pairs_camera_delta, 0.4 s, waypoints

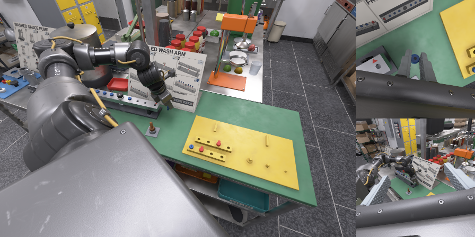R 203 -48 109, -47 -59 65, 86 -46 21, 110. L -41 -65 754, 31 47 83, 53 64 -56, 17. Base. Head 50 49. Camera 631, 0 -66 -75

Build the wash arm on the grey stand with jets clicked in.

R: position x=+0 y=+0 z=+0 | L: position x=-114 y=-28 z=+18 rotation rx=+10.0 ry=-6.0 rz=-23.2 grip=-17 | base forward=+0 left=+0 turn_left=+0.0
